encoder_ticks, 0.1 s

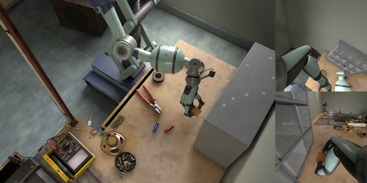R joints 34 18 -31 72 -19 -89 131, 662 -343 31, 55 -10 -83, -16 -99 1, 20, tips 17 23 107, 17 71 108, 6 44 67, -10 41 60. L joints 93 30 -67 141 63 -104 164, 412 3 411, 29 -71 -64, -75 -58 31, 96, tips 15 12 123, 21 -106 124, 4 -106 125, -13 -107 122. Torso joints 462. Camera 781 -870 1127, -32 37 -87, 81 59 -4
2430,2254,1696,2869,1836,1041,3544,20,17,23,107,17,71,108,6,44,67,-10,41,60,3107,2389,1284,3658,2770,869,3912,96,15,12,123,21,-106,124,4,-106,125,-13,-107,122,462

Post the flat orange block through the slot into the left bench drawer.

2418,2267,1692,2900,1848,1027,3535,16,18,25,106,17,68,107,7,44,67,-10,41,60,3107,2388,1284,3659,2769,868,3913,96,15,12,123,21,-106,124,4,-106,125,-13,-107,122,463
